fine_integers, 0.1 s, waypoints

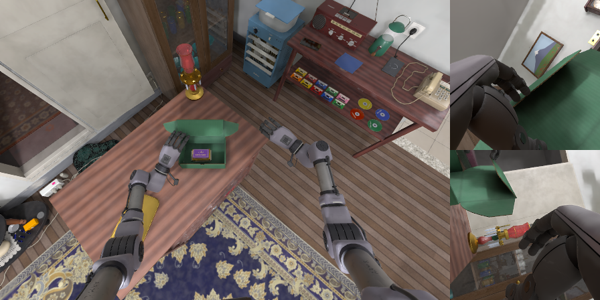R 593 -238 172, 83 23 -50, 12 81 57, 50, tips 15 14 124, 23 79 125, 5 79 125, -14 79 122, -35 80 109. L 573 151 153, 83 -42 -36, -18 40 -90, 65, tips 15 -6 124, 24 -87 126, 5 -87 125, -14 -87 122, -37 -87 110. Base. Camera 216 -5 925, 36 -3 -93, -9 -100 0
59261,-23785,17209,4785,20985,5868,4970,1519,1445,12405,2340,7904,12528,500,7925,12511,-1367,7938,12180,-3503,8020,10923,57293,15141,15335,-8531,19422,-11290,6544,1504,-638,12434,2411,-8671,12553,500,-8694,12475,-1439,-8726,12188,-3651,-8730,10951,0,0,0

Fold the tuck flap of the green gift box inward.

59262,-23785,17208,4864,20928,5895,4970,1528,1434,12404,2331,7910,12525,500,7961,12536,-1402,7917,12179,-3508,8023,10920,57070,15152,15483,-8633,19801,-11138,6433,1516,-663,12430,2380,-8587,12516,500,-8568,12454,-1440,-8741,12189,-3636,-8730,10952,14,-11,-1
